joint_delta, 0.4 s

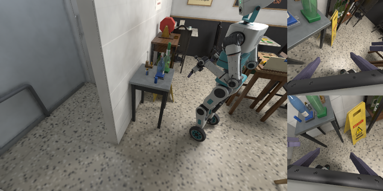R joints -31 2 -1 140 -154 83 0, 297 -130 814, 39 42 -82, 18 -91 -38, 128. L joints -32 3 -1 140 -154 82 -1, 296 133 814, 39 -42 -82, -18 -91 38, 128. Torso joints 399. Base. Camera -219 1374 1496, 55 -54 -64, -68 -73 4

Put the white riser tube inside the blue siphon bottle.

R499500502500502498499500 L501499498500497501501500 B524502618
